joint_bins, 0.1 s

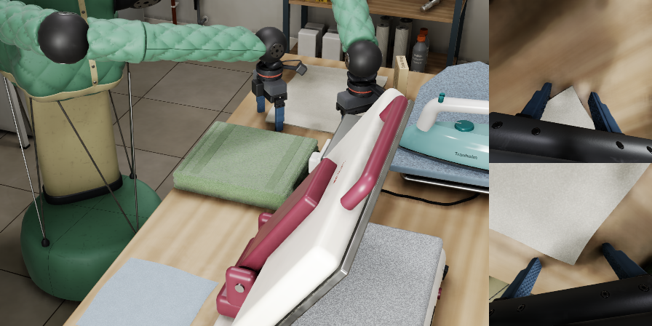R joints 101 -14 -103 79 -77 77 1, 614 421 12, 0 0 -100, 100 0 0, 100. L joints -48 125 25 90 115 -64 17, 787 586 12, 0 0 -100, 1 -100 0, 60. Torso joints 491. Camera 2087 -273 957, -77 32 -56, 40 92 -2

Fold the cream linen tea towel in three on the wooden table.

128 128 128 128 128 128 128 139 128 128 128 128 128 128 128 47 128
